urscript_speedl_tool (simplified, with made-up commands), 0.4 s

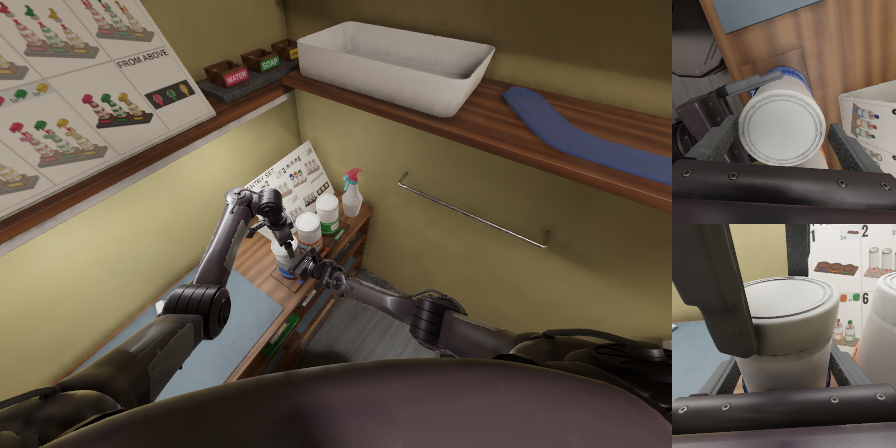R -181 735 417, -81 24 54, 56 0 83, 87. L -181 667 418, 0 100 0, -55 0 83, 101. Base. Head -7 53. Camera 1650, 0 80 60, 100 0 0

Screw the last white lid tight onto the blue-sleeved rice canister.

right: speedl(in_tool([0.000, 0.000, 0.000, 0.00, 0.00, 0.00]), a=5)
right: rq_move(77)
left: speedl(in_tool([-0.003, -0.004, 0.000, 0.00, 0.00, -1.00]), a=5)
left: rq_move(21)
set_base([0.000, 0.000, 0.000])
set_head([0.00, 0.00])
